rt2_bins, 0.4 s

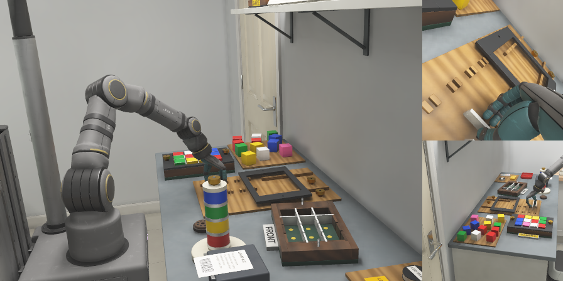R 400 346 946, -20 0 -98, 98 -1 -20, 13, tips 13 27 104, 18 52 106, 4 52 105. Base. Camera 221 -982 1493, 13 95 -28, 99 -16 -7

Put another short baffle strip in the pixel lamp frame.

0 128 128 128 128 128 128 251 128 132 128 128 121 127 128 123 127 128 128 128
